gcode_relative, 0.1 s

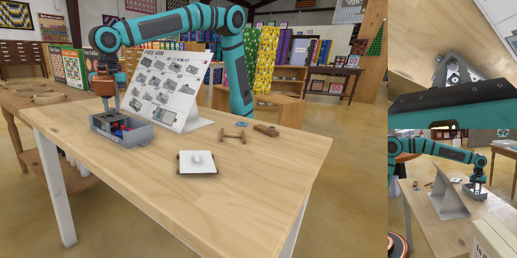R 763 -247 68, 0 0 -100, -72 70 0, 26. Base. Camera 1200 398 277, -78 -52 -36, -56 82 4

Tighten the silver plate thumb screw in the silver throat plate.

G91 G1 X0.3 Y-0.1 Z-0.4 A0.0 B0.0 C6.4 S26.5
